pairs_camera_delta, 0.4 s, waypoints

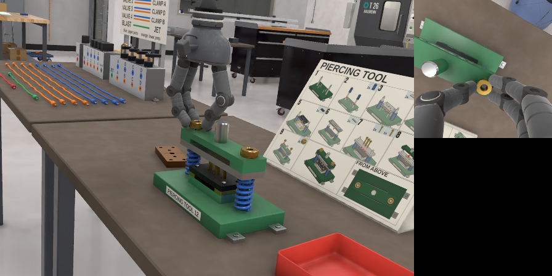R -17 -40 925, -10 96 27, -81 -24 54, 20, tips 0 -22 176, 15 20 177, -15 20 177. Base. Camera 360, 10 -96 -27

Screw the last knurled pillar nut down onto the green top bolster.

position x=-2 y=-1 z=-1 rotation rx=-4.4 ry=+43.7 rz=+12.6 grip=-16 thumb thumb_x=+0 thumb_y=+10 thumb_z=-4 index index_x=+0 index_y=-4 index_z=-1 middle middle_x=+0 middle_y=-4 middle_z=-1
